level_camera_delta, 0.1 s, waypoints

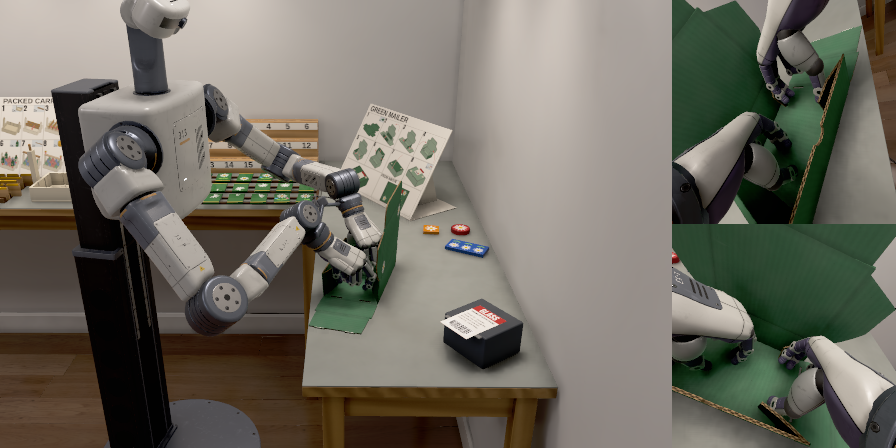R 37 762 1378, 9 96 28, 95 0 -30, 52, tips 15 13 125, 24 81 126, 6 80 126, -10 40 66, -21 39 60. L 63 776 1477, 3 100 6, -55 -3 83, 28, tips 15 -24 125, 23 -65 125, 6 -70 126, -10 -40 66, -22 -39 60. Base. Camera 1594, 0 40 91, 100 0 0

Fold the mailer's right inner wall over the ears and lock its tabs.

R502501498500500500501t500501499i500500500m501501500r500499500l500500500 L498518504503500502510t500500500i502480503m500498501r500501499l501500500 B500500499
